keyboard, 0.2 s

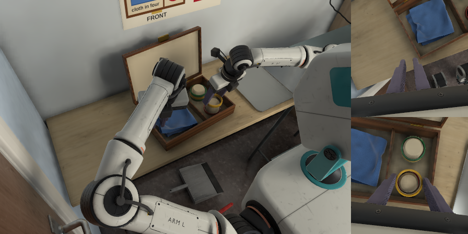R 164 756 725, -18 95 25, 82 0 57, 68. L -43 659 519, -14 97 21, 97 9 25, 19. Base. Camera 1652, 2 77 64, 100 -2 0

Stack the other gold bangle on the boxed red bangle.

R> f14 x6
